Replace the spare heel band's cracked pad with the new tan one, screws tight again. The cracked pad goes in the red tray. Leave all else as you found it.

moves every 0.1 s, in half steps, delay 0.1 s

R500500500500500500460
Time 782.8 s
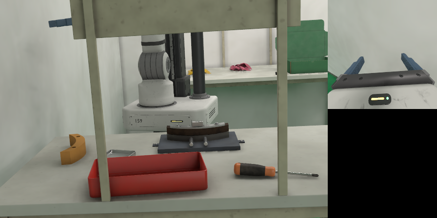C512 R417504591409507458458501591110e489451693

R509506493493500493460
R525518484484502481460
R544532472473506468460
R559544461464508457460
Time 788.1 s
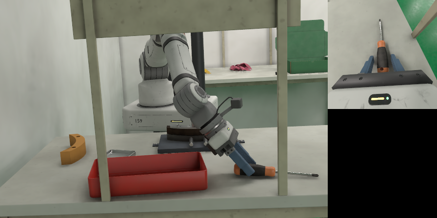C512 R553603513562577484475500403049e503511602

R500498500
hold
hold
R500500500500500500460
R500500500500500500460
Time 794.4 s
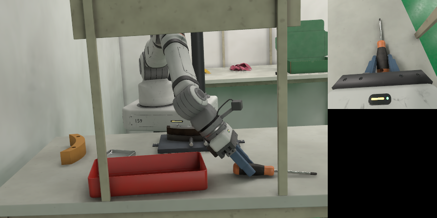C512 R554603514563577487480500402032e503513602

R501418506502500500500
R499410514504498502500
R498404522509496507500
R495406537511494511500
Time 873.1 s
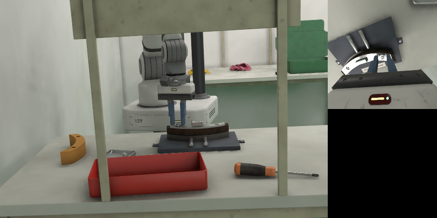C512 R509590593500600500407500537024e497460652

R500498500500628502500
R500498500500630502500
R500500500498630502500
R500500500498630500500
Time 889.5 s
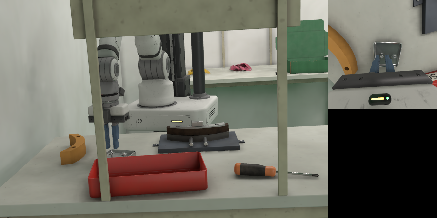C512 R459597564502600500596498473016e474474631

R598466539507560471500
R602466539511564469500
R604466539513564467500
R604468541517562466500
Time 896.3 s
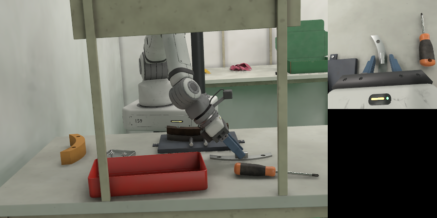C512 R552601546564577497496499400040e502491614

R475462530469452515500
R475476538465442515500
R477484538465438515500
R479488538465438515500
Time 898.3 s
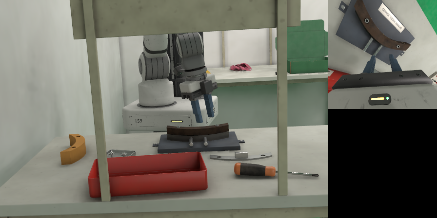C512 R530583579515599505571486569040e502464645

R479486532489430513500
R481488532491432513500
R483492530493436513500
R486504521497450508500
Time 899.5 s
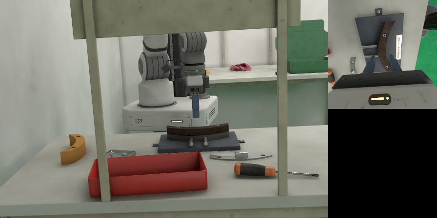C512 R524582589500600500505500600040e502460654

R502520502500500500492
R504542502
R504556502
R504554500
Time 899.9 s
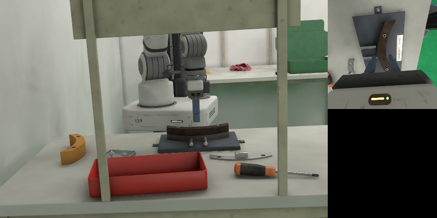C512 R524588589500600500505500600032e503461651

R502546500
R502536500
R500522500
hold
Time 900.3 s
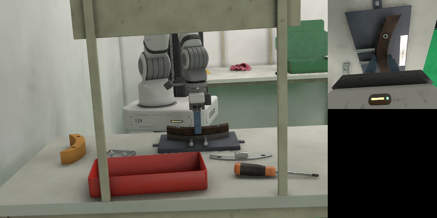C512 R525596589500600501505499600032e505465645

hold
hold
R500498500500500500497
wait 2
R500500500
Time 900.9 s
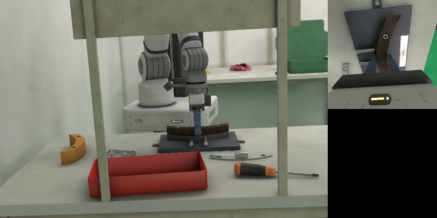C512 R524597589500600500505500600029e505465644

R500500500500500500497
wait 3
R500488500500500500497
R500466500
R500440500
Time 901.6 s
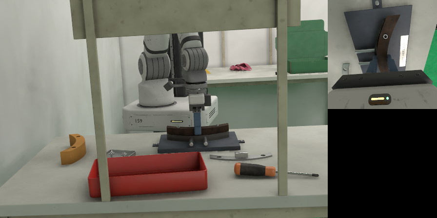C512 R524596589500600500505500600027e505465645

R500424500
R500428500
R500442500
R500462500500500500497
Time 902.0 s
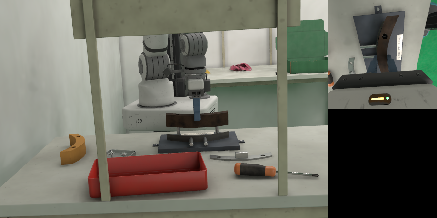C512 R524584589500600500505500600026e503460653

R500480500
hold
hold
hold
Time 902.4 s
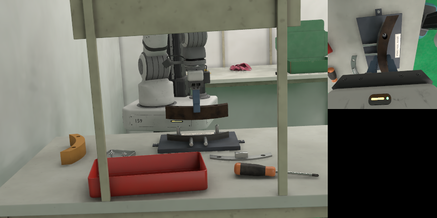C512 R524579589500600500505500600025e501459656

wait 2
R497478492500500500497
R490462479502502500500
R477464448504502502500
R463484421508502501500
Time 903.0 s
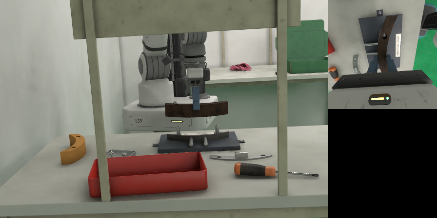C512 R524575587500600500505500600024e501459657

R457496403510500501500
R455498400508500501500
R455498402506500501500
R455500400504500502500
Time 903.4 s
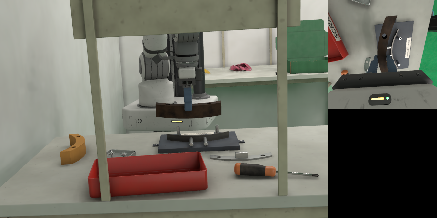C512 R516573570499600506506494600023e500465644

R455500400504498500500
R455498400502496498500
R455498400500496498500
R455498398498496500500
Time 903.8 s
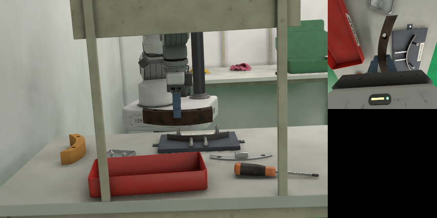C512 R507573550499600510504490599023e497476628

R455498398498494500500
R455498398496494498500
R455500396494494499500
R457502397490494499500
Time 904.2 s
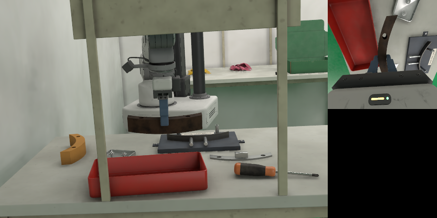C512 R498573529499600509501491600023e493490614

R464516411488494499500
R470532428488494499500
R482540457
R492538481496498500500
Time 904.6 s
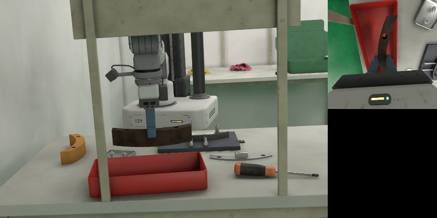C512 R491577511500600502496498600023e489509602

R500522496
hold
hold
hold
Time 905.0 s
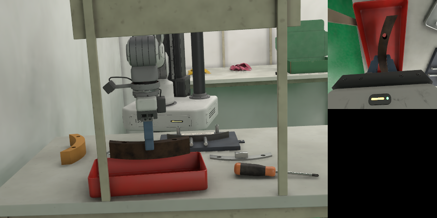C512 R490582508500600501496499600023e489513600

hold
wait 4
R492498499
R486502495498502500500
R486524495
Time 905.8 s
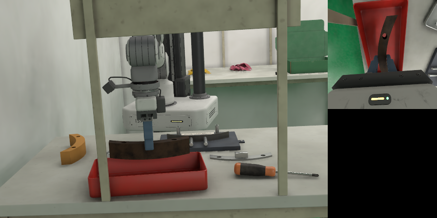C512 R489582508500600500496500600023e489513600

R494544499500500500500
R500558500
R502556500
R500548502
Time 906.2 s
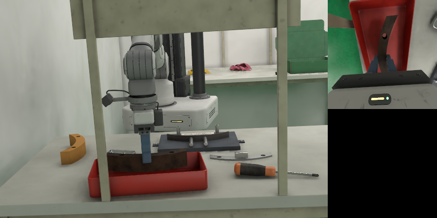C512 R488592507500600500496500600023e488516599

R500538502
R500524502
hold
hold
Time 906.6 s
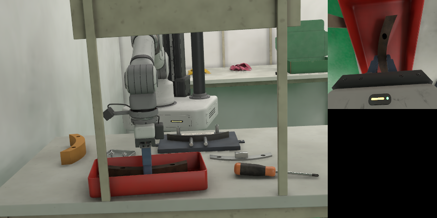C512 R488598507500600500496500600023e488519598

R502502500500500500523
hold
hold
hold
hold
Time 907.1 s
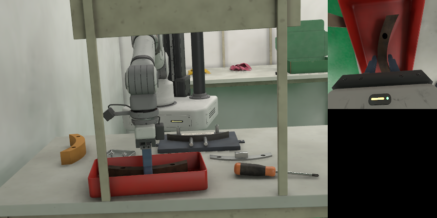C512 R488599507500600500496500600037e488519598

hold
R498494500
R498474502
R495452507502504500500
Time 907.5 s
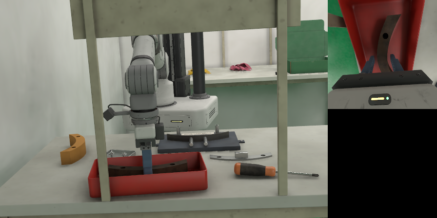C512 R488598507500600500496500600046e488519598

R481446532504516500500
R459456560508530501500
R443472583508542501500
R436486594508548501500
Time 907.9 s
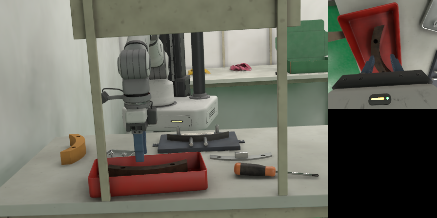C512 R482589515500600504510496599046e486510602

R434496596508550501500
R434496596506552501500
R434496594504552502500
R434496596502552504500
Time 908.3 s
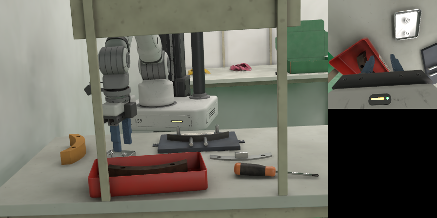C512 R469588534501600507544493589046e479493612

R434496594500552504500
R434496594500554504500
R434496594498556504500
R434498594498556504500
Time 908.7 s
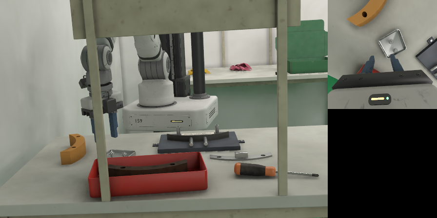C512 R455587552502600507574494567046e473481624

R434496592496556504500
R434496590496558504500
R438496588494556505500
R443500581494552505500
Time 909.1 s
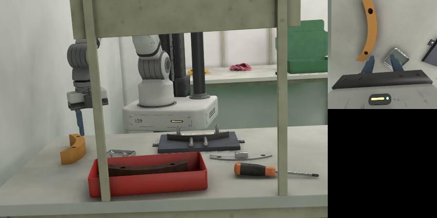C512 R441587571501600503594498533046e468472636

R459510560496538502500
R475520534498524502500
R489518513
hold
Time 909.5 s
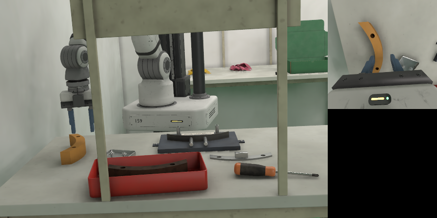C512 R434589581500600500600500509046e464468644

hold
hold
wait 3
R500500498
hold
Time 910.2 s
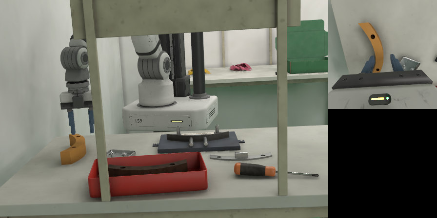C512 R434590581500600500600500509046e464468643

hold
hold
R492514499500500500492
R486530495
R486540495
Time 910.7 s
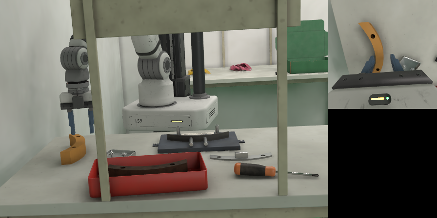C512 R433590581500600500600500509046e464469643

R492540497
R496536500
R498530500
R500516500
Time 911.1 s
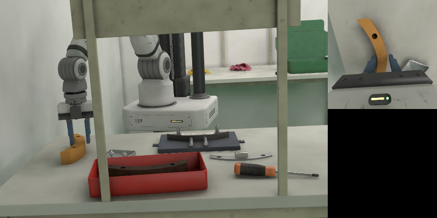C512 R431598580500600500600500509038e460473638

R502506500
hold
hold
hold
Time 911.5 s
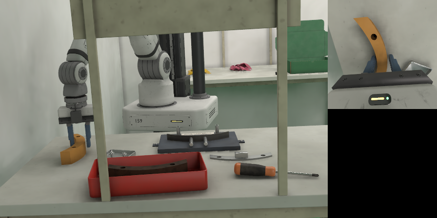C512 R431601580500600500600500509038e460474637

R500498500500502500497
hold
R500500500500500500500
R500500502500500500497
hold
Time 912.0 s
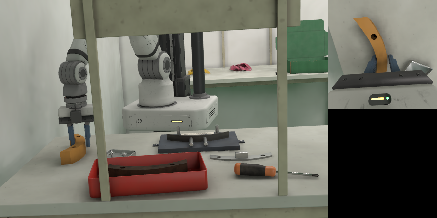C512 R431601580500600500600500509035e460474637

R500498500500500500497
hold
R500500500500500500497
hold
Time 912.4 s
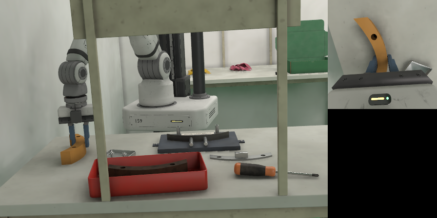C512 R431601580500600500600500509029e460474637

hold
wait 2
R500476500500500500497
R502448500500500500496
R508420501500504500508
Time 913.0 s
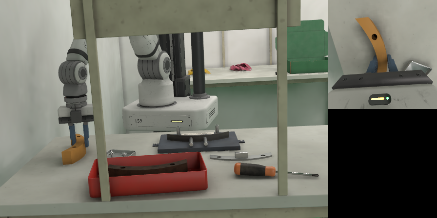C512 R431600580500600500600500509026e460473638

R520410502502512500500
R543414504502524500508
R563426504502536500500
R577448507502542500500
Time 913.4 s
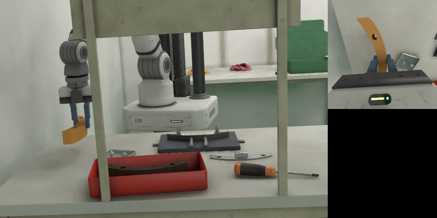C512 R435583581500600501600500500025e466466646

R583466507504546500500
R587486508504548500500
R589494508502548500500
R589498508502548500500
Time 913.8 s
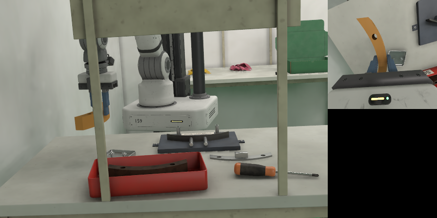C512 R452576582501600503595500469025e475461652

R589498508502548502500
R591498508502550502500
R593498508500550502500
R593498508500548502500
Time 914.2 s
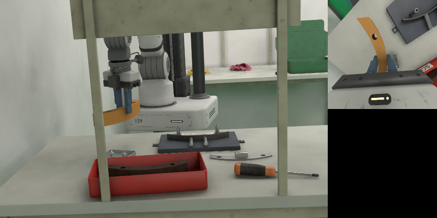C512 R470576584501600504580502439025e482459654

R595498508500548502500
R595498508500548502500
R595498508498548502500
R595498508498548500500
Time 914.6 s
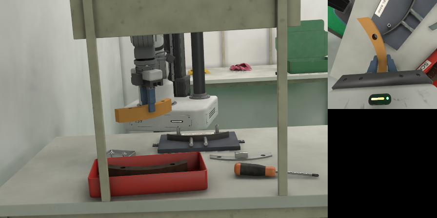C512 R489576586500600503555503416025e489458656

R595498508498550500500
R595498506498550500500
R593500506498548500500
R589508506498546500500
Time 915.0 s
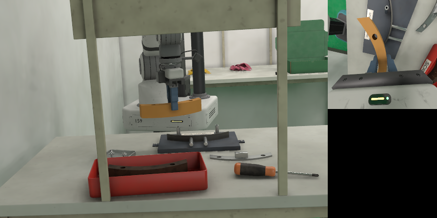C512 R508576588500600502524502403025e495458658

R579520507498540500500
R553532503498528498500
R524536502
R506524499
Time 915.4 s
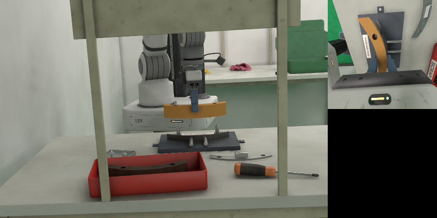C512 R524579589501600500497500400025e501459656

R500508500500500500500
hold
hold
hold
